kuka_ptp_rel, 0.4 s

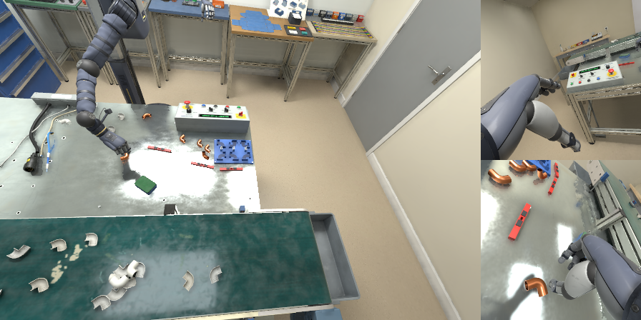R joints -48 40 74 55 88 -61 -61, 38 -790 85, 0 0 -100, 88 -47 0, 20, tips 15 22 124, 15 71 125, 6 43 74, -10 40 66, -21 39 59. L joints 41 57 -31 92 127 -71 -48, 500 220 329, -10 -57 -82, -37 78 -50, 96, tips 15 12 123, 21 -106 124, 4 -106 125, -13 -107 122, -28 -104 102. Torso joints 760. Base. Camera 454 -1479 1011, 18 54 -83, 98 -13 13

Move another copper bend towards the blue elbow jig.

R: PTP_REL {A1 -0.03, A2 -0.04, A3 0.06, A4 0.02, A5 0.04, A6 -0.03, A7 -0.05}
R: GRIP(19.4)
L: PTP_REL {A1 -0.09, A2 0.10, A3 0.06, A4 0.12, A5 0.06, A6 0.04, A7 -0.01}
SET_base({forward -19.9, left 0.0, turn_left 0.29})
